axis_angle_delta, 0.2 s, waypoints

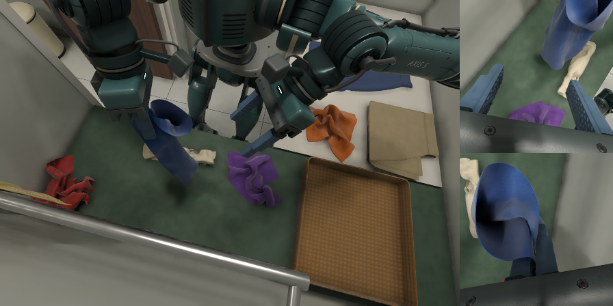R 472 44 1179, 27 17 -95, 80 50 32, 2. L 400 200 1176, 49 -46 -74, -79 -59 -16, 74. Base. Camera 577 235 1530, -34 -11 -93, -41 91 5

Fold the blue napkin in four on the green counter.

right position: 0.0 0.0 0.0; rotation: -0.12 0.92 0.37 0.1; gripper: 0.0
left position: -0.2 -1.5 0.9; rotation: -0.66 0.67 0.34 7.4
base: 0.0 0.0 0.0
